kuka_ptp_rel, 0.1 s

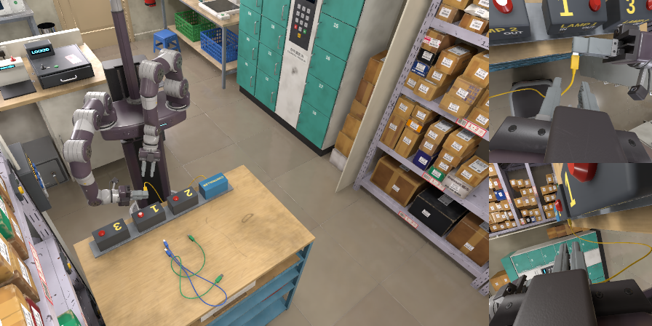R joints 26 82 6 97 -106 -74 85, 389 -119 110, 14 96 -25, -4 -25 -97, 7. L joints -48 11 59 103 5 -23 32, 314 -78 166, 35 -34 -87, -23 -94 27, 30. Torso joints 875. Base. Camera 1492 -249 1358, -61 37 -70, 48 88 5

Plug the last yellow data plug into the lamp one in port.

R: GRIP(0.1)
L: PTP_REL {A1 -1.23, A2 3.09, A3 -0.55, A4 -2.29, A5 5.12, A6 -1.15, A7 -2.30}
